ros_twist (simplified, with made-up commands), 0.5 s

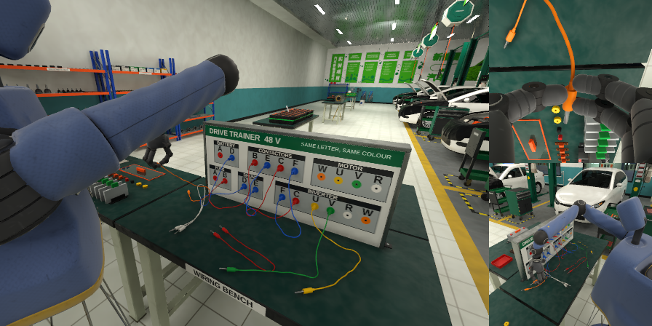R 455 443 232, -5 18 -98, -95 -33 -1, 4, tips 0 -15 159, 15 11 159, -15 13 161. Base. Camera 221 -688 642, 53 78 -34, 83 -56 1

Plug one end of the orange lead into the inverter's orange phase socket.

twist: {linear: {x: -0.055, y: -0.032, z: 0.218}, angular: {x: -0.01, y: -0.01, z: -0.20}}
gripper: {position: 0.000}
thumb: {thumb_x: 0.000, thumb_y: 0.000, thumb_z: 0.000}
index: {index_x: 0.000, index_y: 0.000, index_z: 0.000}
middle: {middle_x: 0.000, middle_y: 0.000, middle_z: 0.000}
cmd_vel: {linear: {x: 0.000, y: 0.000}, angular: {z: 0.000}}
